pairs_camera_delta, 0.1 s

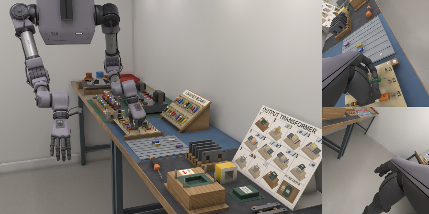R -391 187 1615, -2 96 26, 24 26 -94, 96, tips 15 -12 123, 26 105 124, 5 106 125, -16 106 122, -40 102 103. L -145 115 2091, -14 87 48, -58 -46 67, 0, tips 15 -36 108, 22 -55 110, 5 -45 63, -12 -43 56, -28 -40 50. Base. Camera 1516, 1 -96 -27

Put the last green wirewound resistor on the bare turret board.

R: position x=+0 y=+0 z=+0 | L: position x=-5 y=+3 z=+5 rotation rx=+0.0 ry=-1.3 rz=-1.0 grip=+1 thumb thumb_x=+1 thumb_y=-6 thumb_z=-2 index index_x=-1 index_y=+7 index_z=-4 middle middle_x=+0 middle_y=+0 middle_z=+0 ring ring_x=+0 ring_y=+0 ring_z=+0 little little_x=+0 little_y=+0 little_z=+0 | base forward=+0 left=+0 turn_left=+0.0
